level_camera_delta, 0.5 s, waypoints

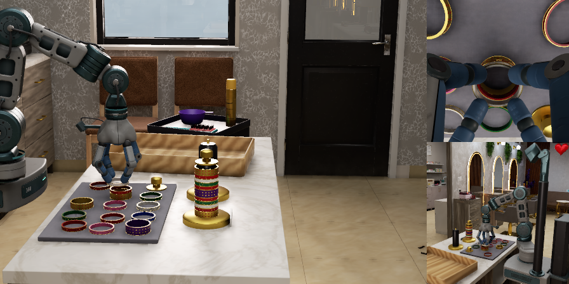R -257 530 1855, -1 100 0, 74 0 67, 40, tips 0 -29 155, 29 0 155, 0 29 155, -30 0 155. Base. Camera 1494, 0 23 97, 100 0 0

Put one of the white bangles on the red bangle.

R508503500500500499485t500504499i492500497m500492497r508500497 B500500500
